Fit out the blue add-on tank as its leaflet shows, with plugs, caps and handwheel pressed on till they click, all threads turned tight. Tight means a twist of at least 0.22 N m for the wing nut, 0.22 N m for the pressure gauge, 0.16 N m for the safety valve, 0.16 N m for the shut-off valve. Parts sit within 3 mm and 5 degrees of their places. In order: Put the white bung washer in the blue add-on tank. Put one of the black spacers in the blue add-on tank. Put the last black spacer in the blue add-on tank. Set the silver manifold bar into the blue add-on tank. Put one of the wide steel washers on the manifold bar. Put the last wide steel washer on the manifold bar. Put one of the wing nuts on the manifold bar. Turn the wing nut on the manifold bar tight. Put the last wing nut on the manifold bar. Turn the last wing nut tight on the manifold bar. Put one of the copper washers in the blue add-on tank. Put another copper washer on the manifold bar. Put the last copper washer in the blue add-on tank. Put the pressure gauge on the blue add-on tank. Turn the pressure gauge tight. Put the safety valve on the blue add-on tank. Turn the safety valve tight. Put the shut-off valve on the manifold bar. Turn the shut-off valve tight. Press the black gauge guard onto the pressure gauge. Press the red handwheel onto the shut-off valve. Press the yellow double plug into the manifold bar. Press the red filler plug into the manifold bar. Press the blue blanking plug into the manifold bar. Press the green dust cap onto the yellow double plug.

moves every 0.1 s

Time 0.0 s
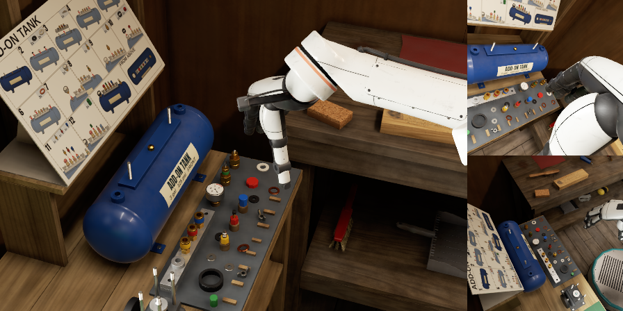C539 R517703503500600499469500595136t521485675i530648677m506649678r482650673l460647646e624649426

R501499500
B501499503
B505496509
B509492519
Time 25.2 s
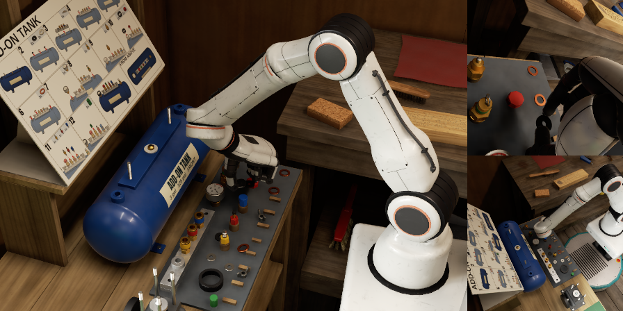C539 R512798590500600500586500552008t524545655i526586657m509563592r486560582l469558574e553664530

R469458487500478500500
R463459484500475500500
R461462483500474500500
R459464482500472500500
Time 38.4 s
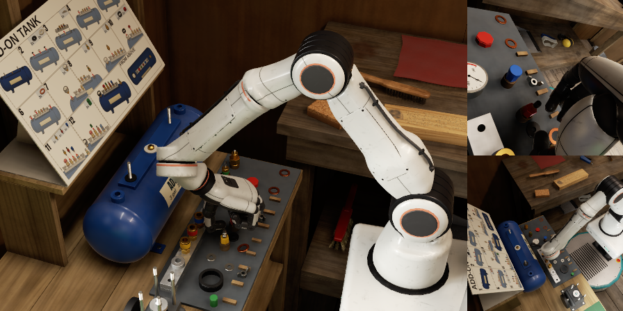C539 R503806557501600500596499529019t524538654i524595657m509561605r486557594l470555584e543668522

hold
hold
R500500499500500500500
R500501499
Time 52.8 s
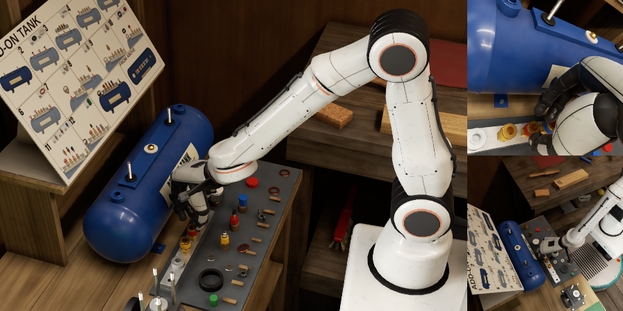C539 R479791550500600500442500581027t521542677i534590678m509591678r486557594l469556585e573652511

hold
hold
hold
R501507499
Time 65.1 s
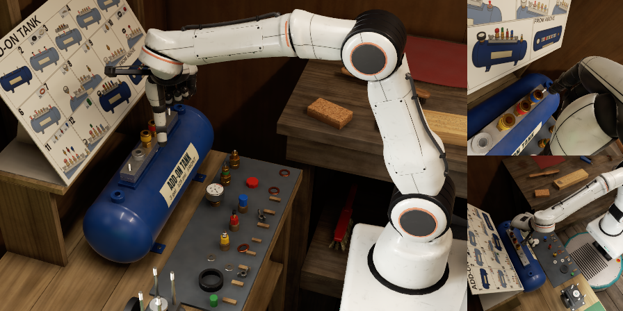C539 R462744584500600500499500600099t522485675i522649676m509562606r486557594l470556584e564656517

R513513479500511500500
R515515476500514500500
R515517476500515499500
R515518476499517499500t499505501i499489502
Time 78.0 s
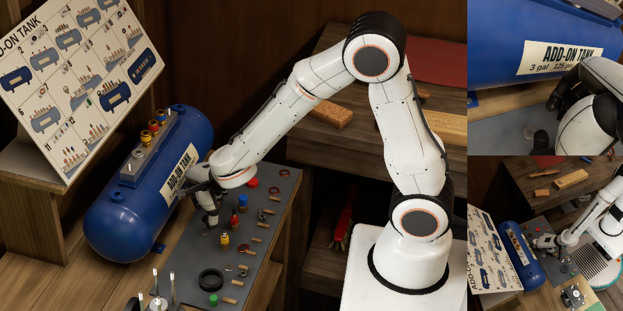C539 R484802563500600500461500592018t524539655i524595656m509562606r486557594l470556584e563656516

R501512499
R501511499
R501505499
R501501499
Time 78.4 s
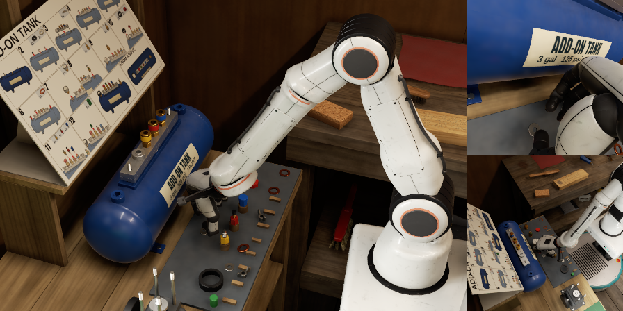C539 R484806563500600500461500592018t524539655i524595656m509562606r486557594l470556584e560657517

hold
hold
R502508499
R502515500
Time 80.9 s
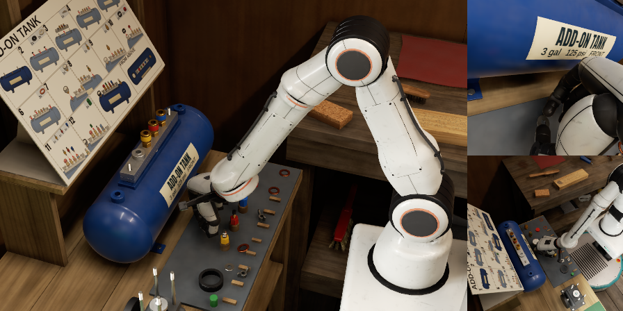C539 R485808563500600500461499592004t524547655i525584657m509561596r486557586l470558577e558658517

R498467499500501499500m500501500
R496458499r499501500
R492450499
R488446499500501500500t500503499
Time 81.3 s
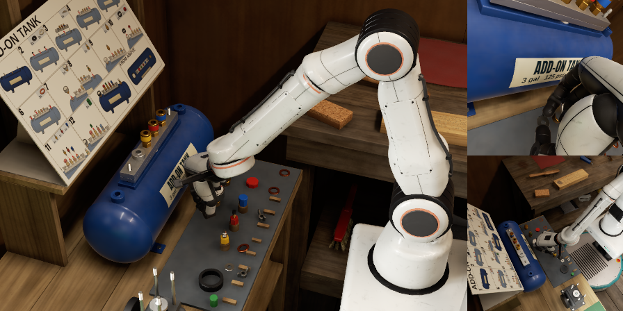C539 R483791563500600501462499593005t524547655i525584657m509562596r486559585l469557577e571653513

R482445499t501504499i501497499
R477448499i501496498m500500499r500501499l501500499
R470450499499501499500m500501497r500501498l500501498
R465455499t500504498r500501497
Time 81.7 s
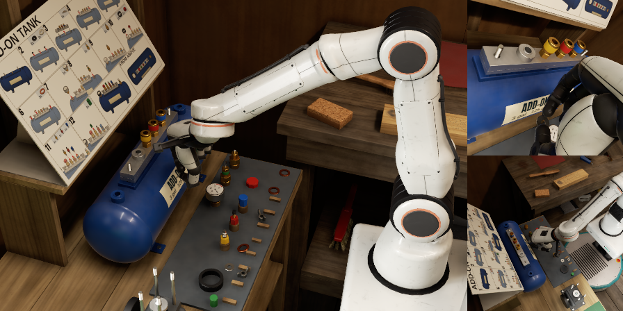C539 R473767563500600500464500593005t525547655i526584657m509562595r486559584l469558576e577651511

R458463500m500501497l500501498
R454469500500500500500t500505498r500501498
R456480499
R463489499
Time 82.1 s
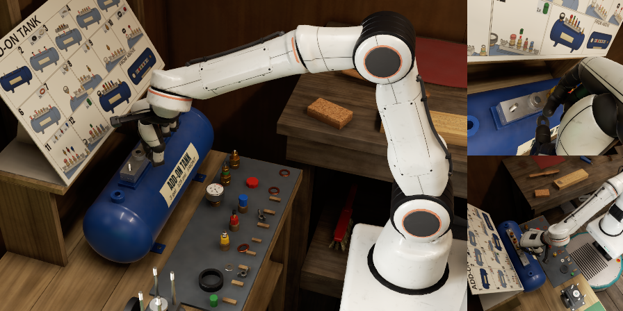C539 R454754563501600500464501593005t524547655i526584657m509563592r486560582l469559574e565654513

R472497499
R482502499
R491502499
Rt501504498
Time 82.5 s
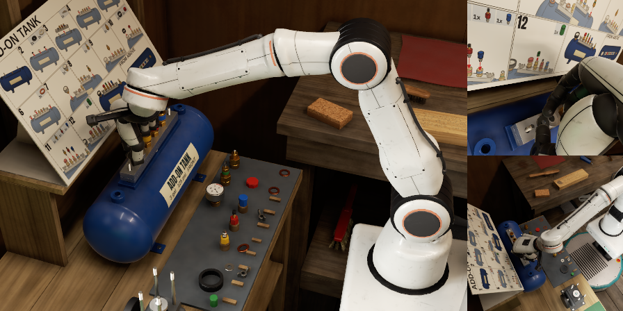C539 R444754563501600500464501593005t524547655i526584657m509563592r486560582l469559574e558658514

R501499499i500497499m500500501
R501500499500501501500t501503499m500499502r500499502l501499502
R501500499m500499503r500499503
Rt500503499m500499503l501499503
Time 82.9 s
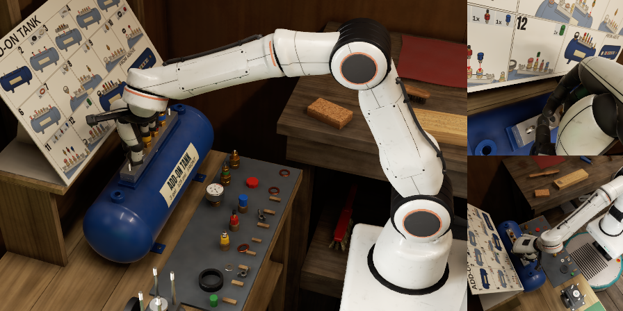C539 R444754563500600500465500594005t525547655i525584657m509563594r486559584l469558576e558658514

R501499498r500500502
R500501496
R498502493
R498503494
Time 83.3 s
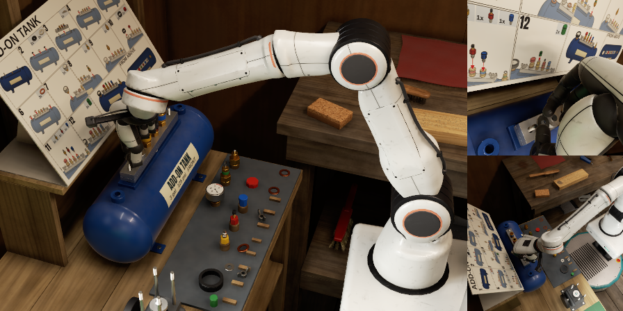C539 R444755562500600500465500594005t524547655i525584657m509562595r486559586l470557577e557658514

R499503496
R500505497
R501506498
R501506498
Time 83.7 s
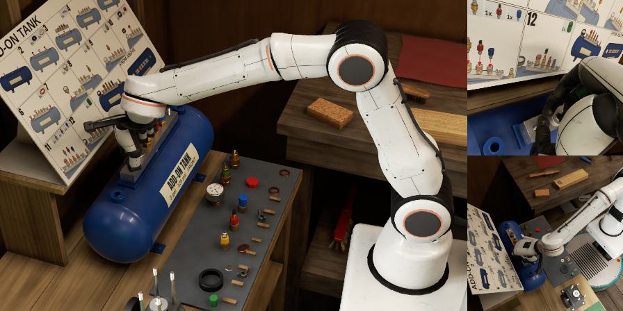C539 R443757561500600500465500594005t524547655i525584657m509562595r486559586l470557577e556658514

R501506498
hold
hold
hold
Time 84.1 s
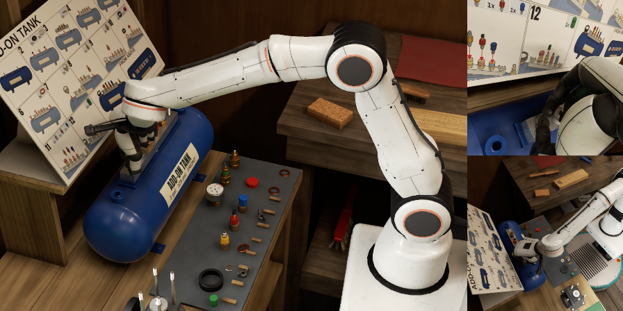C539 R443759561500600500465500594005t524547655i525584657m509562595r486559586l470557577e556659514

hold
R501506499
R501512499
R501511499
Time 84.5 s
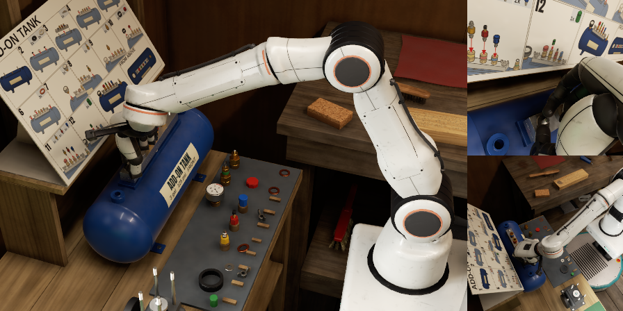C539 R443762561500600500465501594005t524547655i525584657m509562595r486559586l470557577e555659514

R500505499t500502499i500498499m500500501
R501502499t500501500i500499500
R501501499t500499500i500501500m500500499
Rt500499500i500502500m500500499
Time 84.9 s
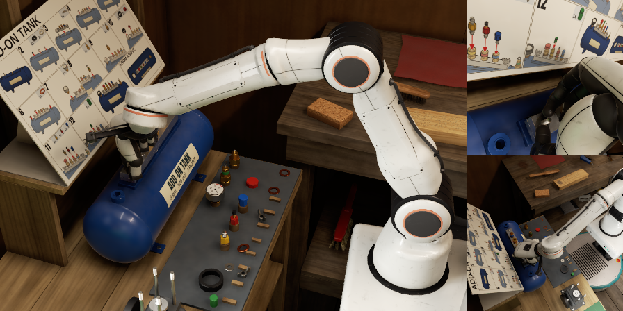C539 R443763561500600500465500594005t524547655i525584657m509562595r486559586l470557577e555659514

Rt500498500i500503500
Rt500497500i499504501
Rt500494500i499508501m500500502r500500501l500500501
Ri499508501m500500506r500498504l500498503
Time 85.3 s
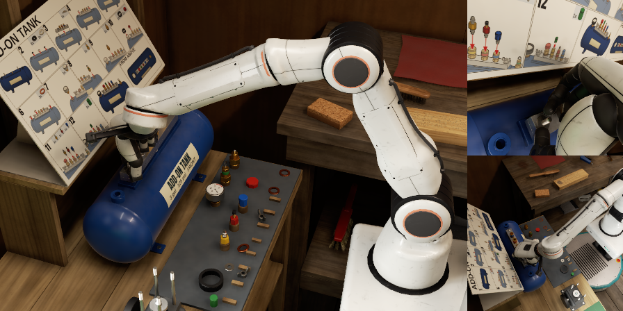C539 R443763561500600500465500594012t524542655i525589656m509562596r486559586l469557578e554659514

Rt500498500i499507501m500500508r500497505l501498504
Rm500500507r500498504l501498504
Rr500500503l501500502
Rr500500503l500500502
Rm500500501r500500502l500500502
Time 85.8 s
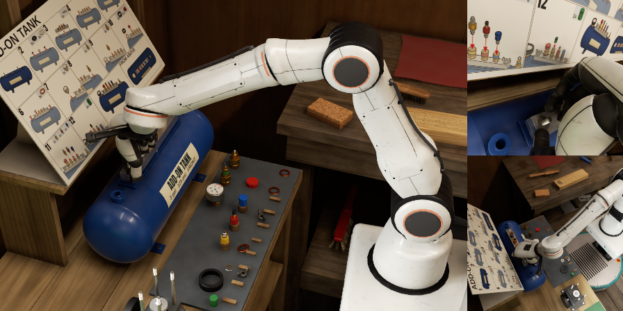C539 R443763561500600500465500594015t524541655i524593656m509562604r486557593l470555583e554659514

Rr500500502l500500502
hold
Rt500498500i499503501
R501498499
R501495499
R501485499
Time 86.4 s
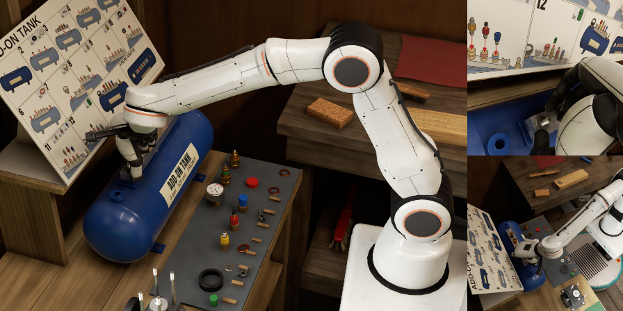C539 R443763561500600500465500594018t524540655i524596657m509562605r486557594l469555585e555659514

R504478497501501500500i500499499
R521487488501509499500i500498499
R538504479500519498500
R545516476500526497500
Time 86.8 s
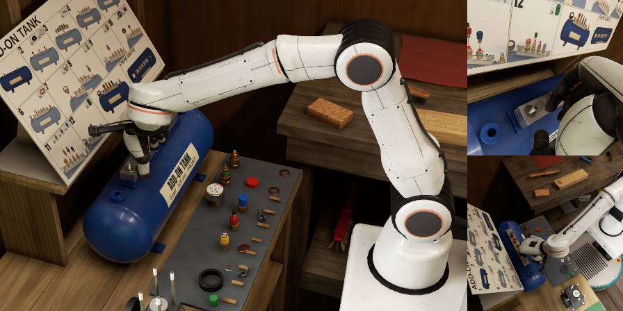C539 R452758557501600500479500598017t524539655i524594657m509562605r486557594l470555585e560657511

R543521478501529496500
R541524479500531495500
R539524480499532495500
R536524481499532495500
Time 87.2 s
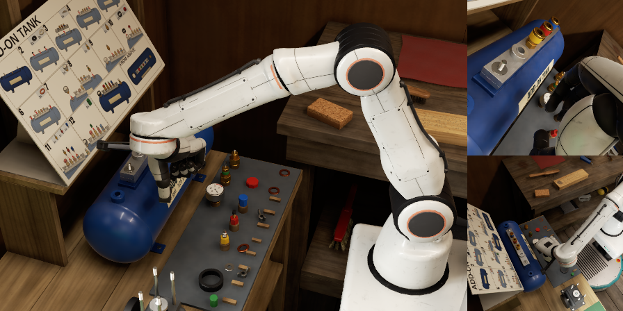C539 R470768548504600499524500597017t524539655i524594657m509562605r486557594l470555585e557658509

R534525483498532495500
R534527483497532496500
R533528484497531496500
R533531484497532496500
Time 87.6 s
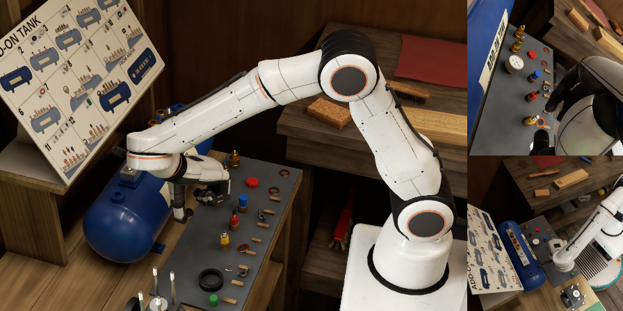C539 R484779541507600493567501575017t524539655i524594657m509562605r486557594l470555585e551661510

R532534485497531496500
R530537486496529497500
R528540488496528498500
R520535491497521499500
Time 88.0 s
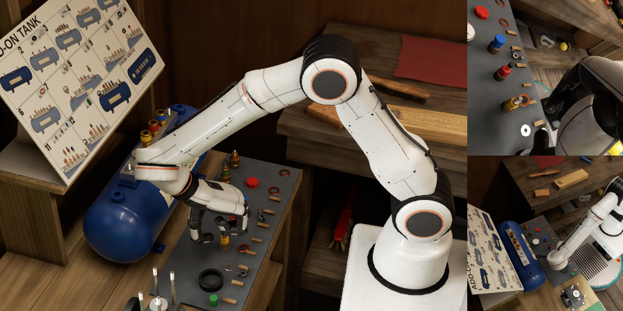C539 R497795534506599486593500538017t524539655i524594657m509562605r486557594l470555585e544666514

R513530494498514499500
R507522497498509499500
R503514499499505500500
R502506499
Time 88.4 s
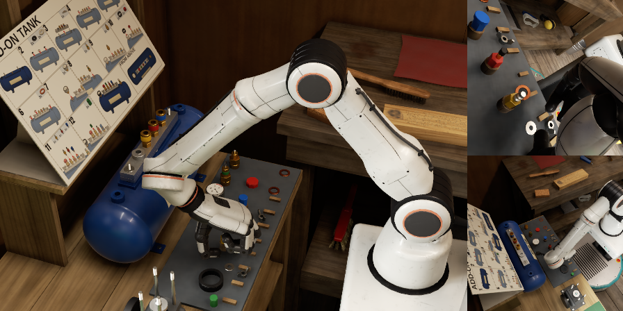C539 R500805533504599484597499523017t524539655i524594657m509562605r486557594l470555585e540670517

R502502498499501500500
hold
hold
R501507499
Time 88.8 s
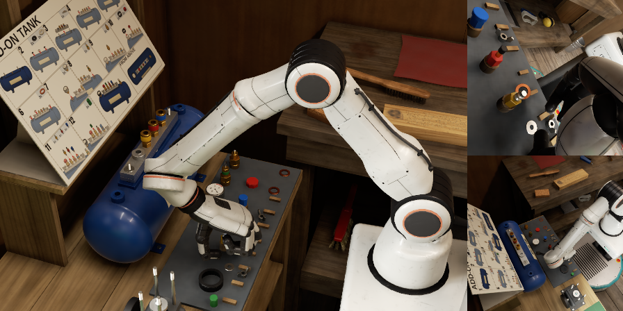C539 R500806533504598483598500522017t524539655i524594657m509562605r486557594l470555585e540670517

R501515499
R501517499
R501513499t500502500i500497500
R501510499t500504500i500495500
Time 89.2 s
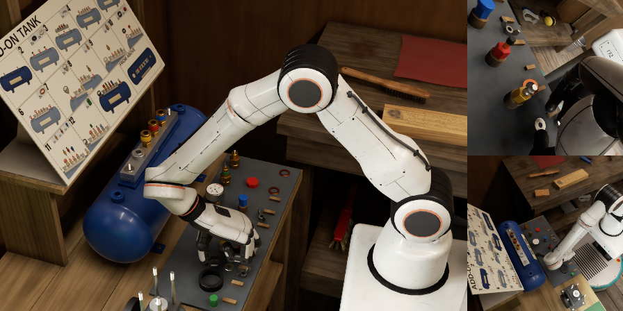C539 R501813533505598483598499522017t524540655i524594657m509562605r486557594l470555585e536673518

R501509499
R501506499t500503500i500496501
Rt500502500i500496501
R501502498i500496501
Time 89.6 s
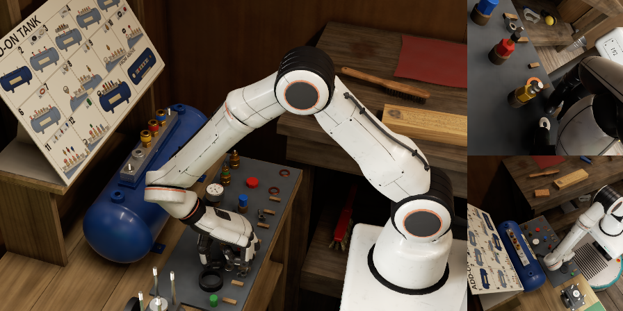C539 R501815533505598483598499522010t524543655i525588656m509562605r486557594l470555585e535674518

Rt500503500i500496501
Rt500504500i500496501
Rt500504500i500495501
Rt500499499
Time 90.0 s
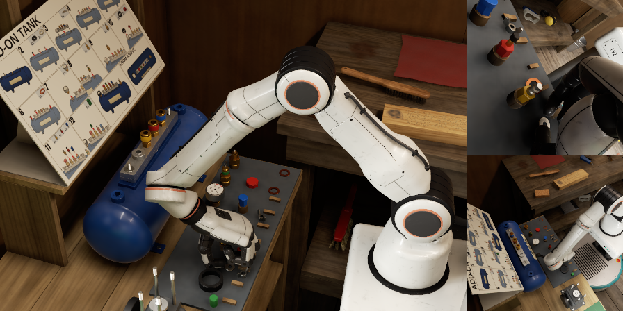C539 R501815533505598483598499522006t524547655i525587656m509562605r486557594l470555585e535674518

Ri500495500
R499503498500500501500t500497500
Ri501495500
hold
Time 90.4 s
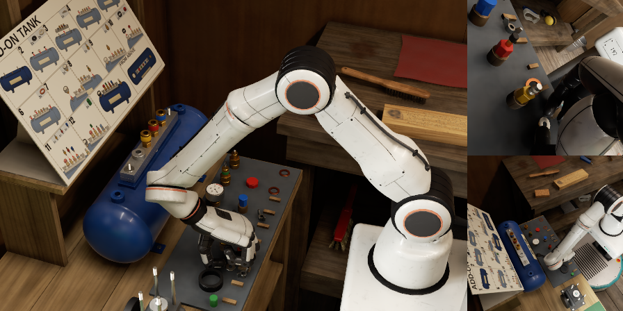C539 R501815533505598483598499522007t524545655i525585656m509562605r486557594l470555585e535674518

R498501498i500495500
R498498498
R499493498t501502500i500501500
R500488499500499500500t500505499i500499499m500500499r500501498l501501499
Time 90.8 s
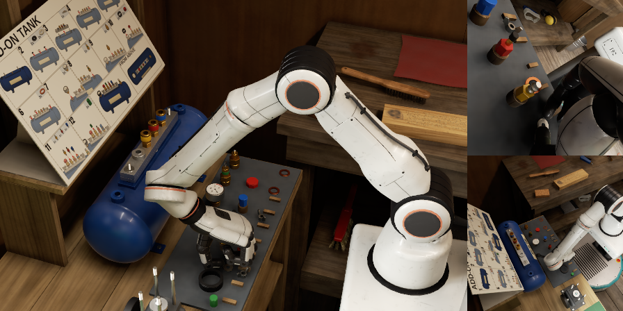C539 R500813533504598483598500522005t524545655i526581656m509562605r486557594l470555585e536673518

R501485501501498500500t501506498i501497498m500499495r500500496l501501496
R500481502501496500500t500503500i500497501m499500501r499500500l501500500
R497476504501493500500t500504501i500497502r500500502
R494468511501489500500i500497501l500500503
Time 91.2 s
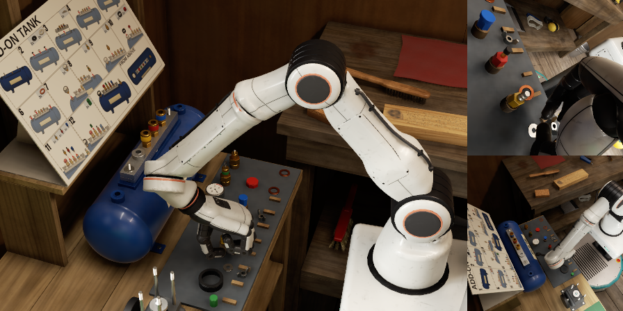C539 R500805534505599484596500528000t525550654i526579657m509561604r486557593l470555584e540669516

R491462519501484501500t500504500i501495500m500501501r500500501l500500501
R487460527502479501500t500505500
R484460533503476500500t500505500i500497500
R482462538504473501500t500504500
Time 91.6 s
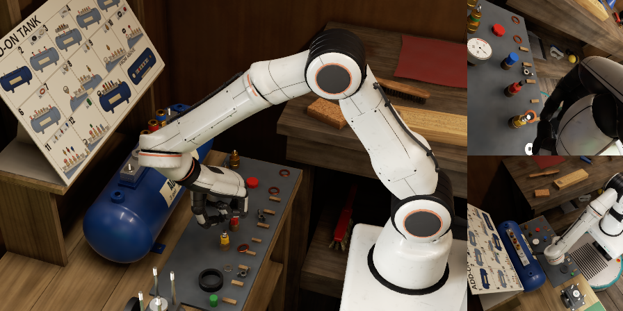C539 R494787546507599487583501556000t524556655i527575657m509562605r486557594l470555585e548663515

R482466540504472502500t500500499i500499499
R482468541503471502500t500502498i500496498m500500499r500500498l500500499
R482471542503470502500t500502499m500500496r500500496l500500497
R482473543503469503500t500503499m500500495r500500496l501500496
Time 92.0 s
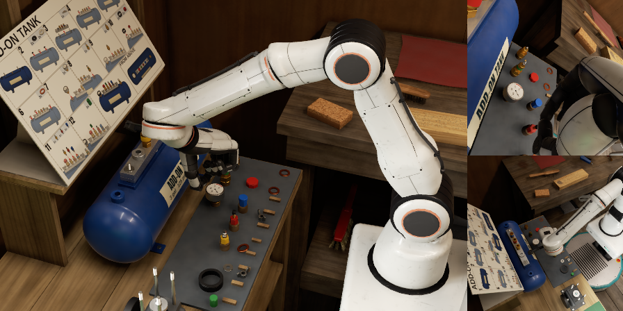C539 R486774565509599493551501586000t524556654i527574657m509562604r486557592l469555583e557659516

R481473544503469503500t500502499m500500495r500500496l501501496
R481475544503470504500m500500496r500501496l501501497
R480477545502471504500m500500497l500501498
R480478547502472504500r500501498l500501498
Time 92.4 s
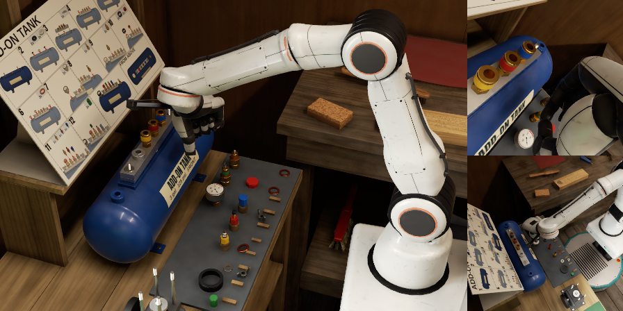C539 R477763585507600498506502600000t524556654i527573657m509562598r486558587l470557579e564655518

R480479548502473505500i500498499
R480480549501475505500t500501499
R482483545501479504500
R483487541501483504500i501499499
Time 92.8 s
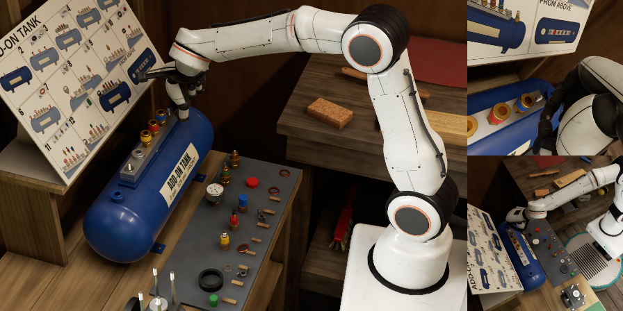C539 R468755607503600499469502595000t524556654i527573657m509562597r486558586l469557578e565656525

R487493532501489503500
R491498523501493503500
R494502515501496502500m500500499
R498502507501498502500
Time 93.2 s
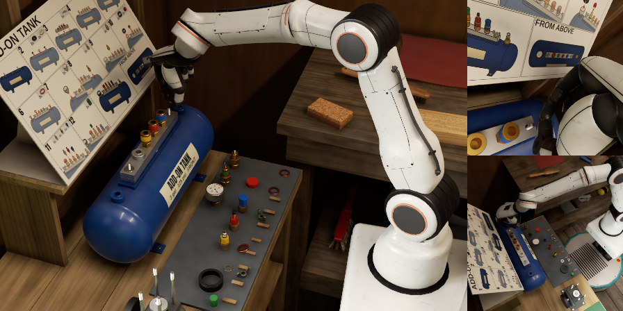C539 R463754618501600499457501590000t524556654i527574657m509562597r486558586l469557578e562659531

hold
hold
Ri500498499
R501499496501501500500
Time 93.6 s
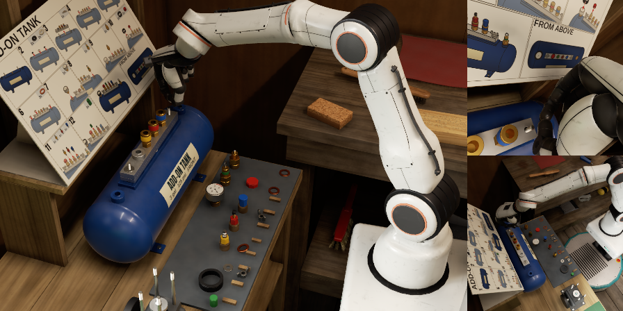C539 R463754618500600500457500590000t524556654i527574656m509562597r486558586l469557578e562659531

R505495489501503500500
R509494478500506500500
R515499465500512499500
R519508453500518498500t501502500i500498499
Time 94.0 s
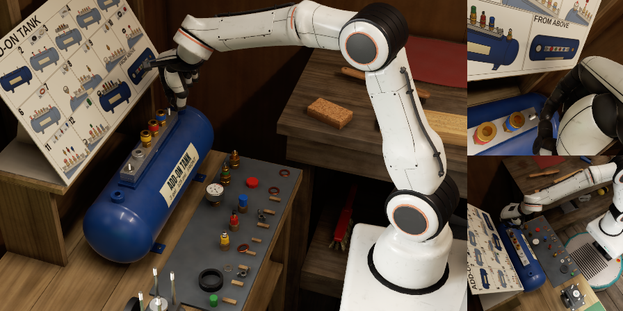C539 R467753609500600500467500594000t524556654i527574656m509562596r486558586l469557578e566656526

R521514448501522497500
R522517446500526496500
R522519446499528496500t500495500i499506500m500500503r500500502l501499502
R521521448499530495500t500487502i498516500r500500503l500499502
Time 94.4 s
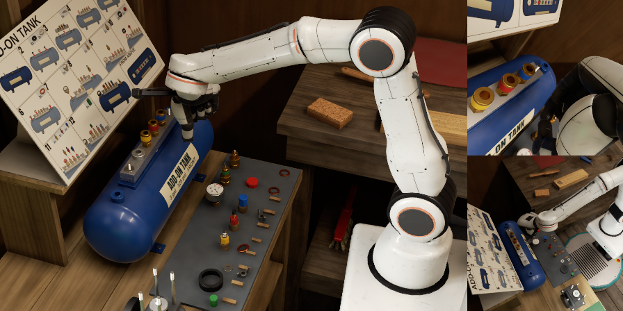C539 R476760587503600501504499600000t525555654i527575656m509562597r486558587l470557578e567654518

R521522450498531495500t500483501i498519500m500500503l500500504
R520524451497531495500i498515500m500500503r500500503l500500504
R520525452497531495500t500494499i499507500m500500503r500500503l500500502
R520528453497531495500m500500505r500500503l500499502
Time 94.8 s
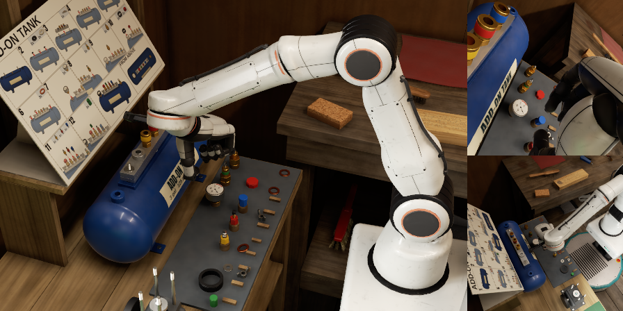C539 R485770566507600497549499587018t525539655i524594656m509562601r486558591l469557583e559657515

R520530453496531496500r500500503
R520532454496530497500l501499501
R520536455495529497500l501500501
R518538459495526498500l501500501
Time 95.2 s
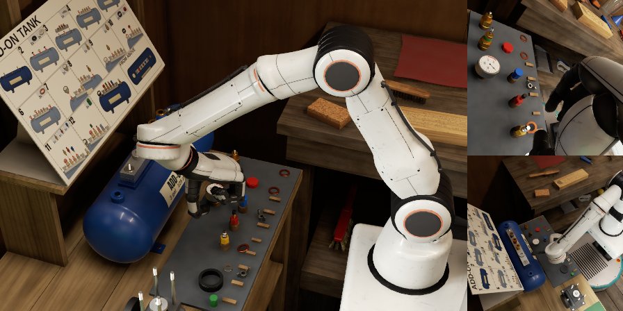C539 R494784546507599490583500556019t524538655i524595656m509562605r486558594l470556584e550662514

R516539465496523498500
R513537472497518499500
R509532482497513500500
R506525489497509500500
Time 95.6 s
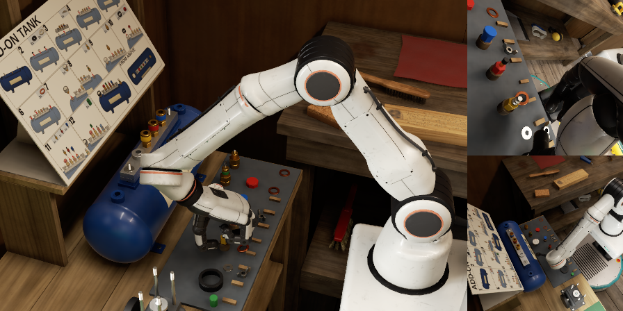C539 R499800534505599486595499531019t524539655i524595656m509562605r486558594l470556585e542667515

R503518494497506500500
R501512497498503500500
hold
hold
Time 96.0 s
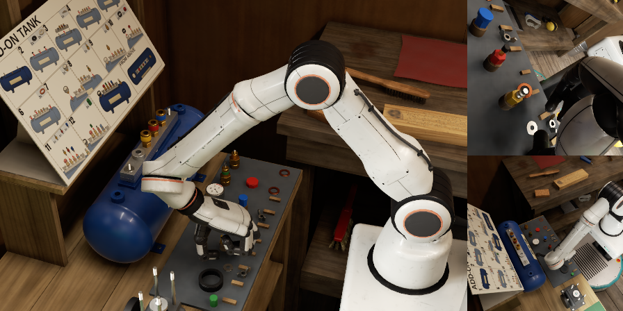C539 R500806533505598483597499526019t524539655i524595656m509562605r486558594l470556585e539670516

hold
R501500499
hold
hold
R501505498
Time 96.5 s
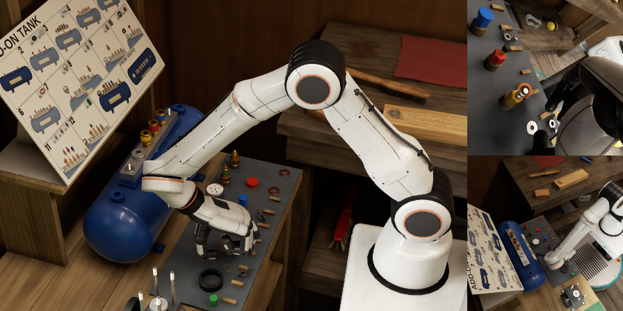C539 R500806533505598483597500526019t524539655i524595656m509562605r486558594l470556585e539670516

R501513498
R501516499
R501514499t500501500i500499500
R501511499t500505500i501495500
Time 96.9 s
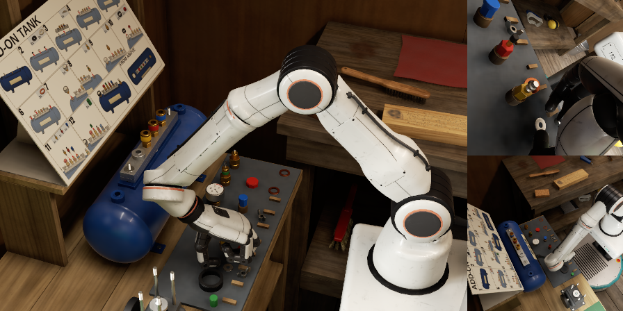C539 R500813532505598483597499526018t525539655i524594656m509562605r486558594l470556585e536673517

R501511499
R500507499i500495500
Rt500502500i500496501
Ri500496501
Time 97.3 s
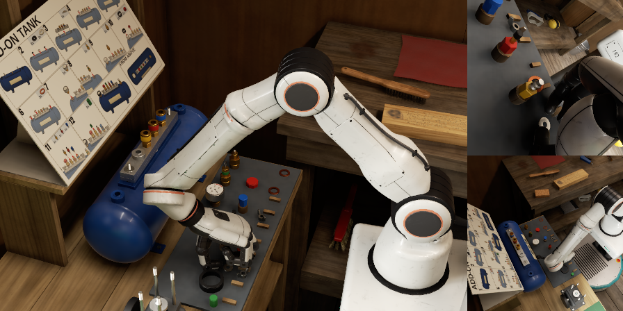C539 R500815533505598483597499525011t525544655i525590656m509562605r486558594l470556585e535674517

Rt500502500
R500503498t500503500i501495500
Rt500504500
hold
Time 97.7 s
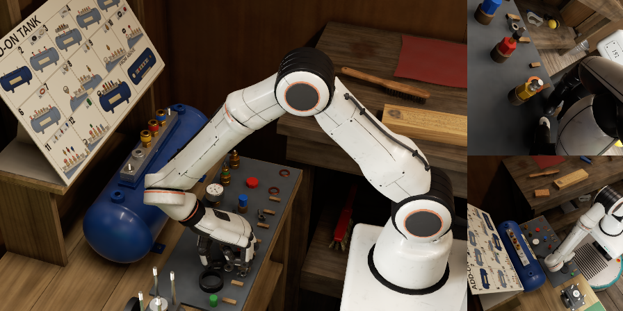C539 R500815533505598483597499525006t525547655i525587656m509562605r486558594l470556585e535674517

Rt500503500i500496501
Rt500503500i500496501
hold
Rt500503500i500496501
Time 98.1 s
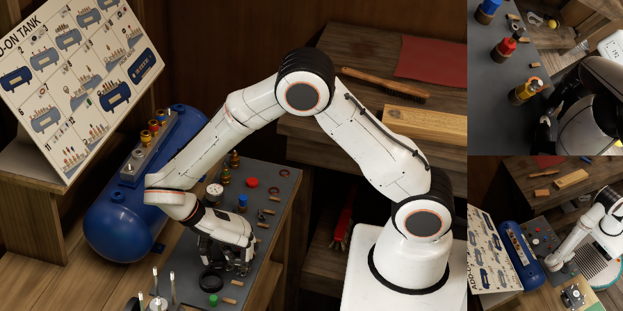C539 R500815533505598483597499525003t525549655i525586656m509562605r486558594l470556585e535674517

R499500498t500499499i500499500
R499496498t500502498i500497499m500500497r499500497l500500497
R499492498m500499495r499500496l501500496
R500487499500499501500t500503499i500497499r500500496
